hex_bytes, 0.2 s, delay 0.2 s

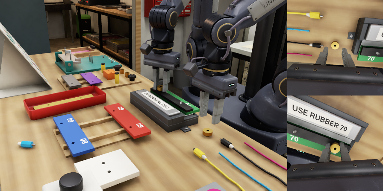R 61 318 814, 0 100 0, -84 0 55, 24. L 178 322 616, 0 100 0, -50 0 87, 37. Base. Camera 1243, 0 40 92, 100 -1 0

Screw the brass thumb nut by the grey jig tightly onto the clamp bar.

804802801800800800A12805802801800800800A9B800800800
